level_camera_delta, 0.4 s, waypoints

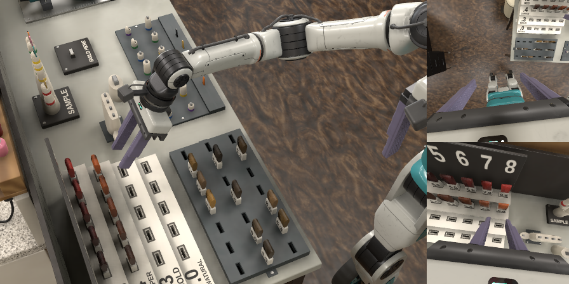R -191 1077 748, -47 86 -19, -39 -1 92, 43. L 305 693 437, 0 100 0, -56 0 83, 128. Camera 1991, 1 81 59, 100 -1 0

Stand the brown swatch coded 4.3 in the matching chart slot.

R640491431500500499500 L500500500500500500500
